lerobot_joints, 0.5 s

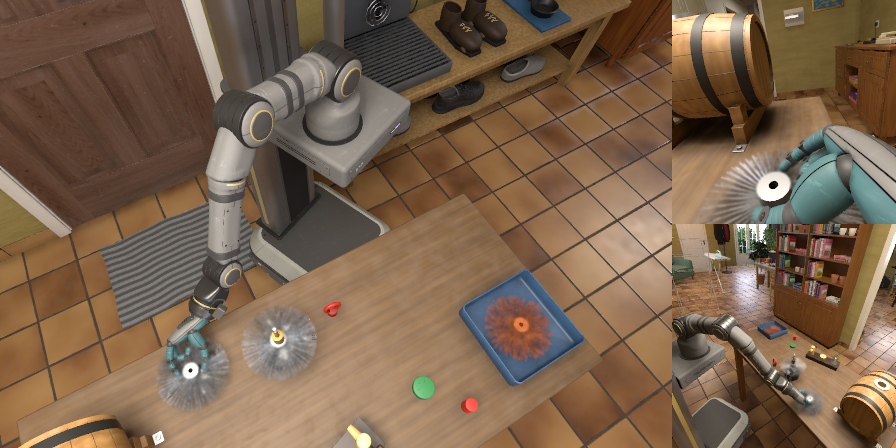R joints 92 68 13 80 4 -29 49, 177 -628 36, 62 -50 -60, -63 -78 0, 26, tips 13 12 104, 13 66 105, 6 36 62. Torso joints 528. Base. Camera 517 -577 956, -30 38 -87, 79 61 0
{"j1.pos": 91.7, "j2.pos": 67.6, "j3.pos": 13.0, "j4.pos": 80.4, "j5.pos": 4.1, "j6.pos": -28.6, "j7.pos": 49.2, "grip.pos": 33, "thumb_x.pos": 12.9, "thumb_y.pos": 12.3, "thumb_z.pos": 104.1, "index_x.pos": 12.5, "index_y.pos": 66.5, "index_z.pos": 105.3, "middle_x.pos": 5.5, "middle_y.pos": 36.1, "middle_z.pos": 62.0, "t1.pos": 528.1, "forward.pos": 0.0, "left.pos": 0.0, "turn_left.pos": 0.0}

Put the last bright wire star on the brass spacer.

{"j1.pos": 91.6, "j2.pos": 67.9, "j3.pos": 12.9, "j4.pos": 80.1, "j5.pos": 4.2, "j6.pos": -28.6, "j7.pos": 49.2, "grip.pos": 24, "thumb_x.pos": 12.9, "thumb_y.pos": 17.3, "thumb_z.pos": 104.1, "index_x.pos": 12.6, "index_y.pos": 61.5, "index_z.pos": 105.3, "middle_x.pos": 5.5, "middle_y.pos": 36.1, "middle_z.pos": 62.1, "t1.pos": 528.1, "forward.pos": -0.1, "left.pos": -0.1, "turn_left.pos": 0.0}
